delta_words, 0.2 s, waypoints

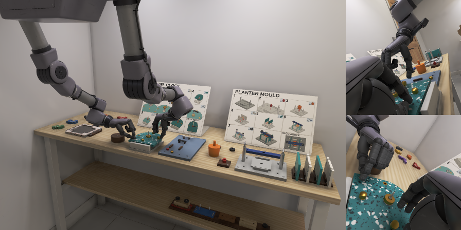R -60 436 1144, -21 97 12, -57 -22 79, 37, tips 15 21 125, 23 72 126, 5 74 125, -11 40 66, -27 38 59. L -188 457 1136, 60 76 -25, -80 59 -12, 0, tips 12 -44 120, 21 -52 125, 5 -44 64, -12 -43 56, -28 -40 52. Base. Camera 511, 1 28 96, 100 -2 0

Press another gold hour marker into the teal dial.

R up 3 tipaway 0 close 18t500510500i499489500m500489500r500501499l500500500 L right 0t501500500i500504498m500500502r500501503l500501501 B500500500
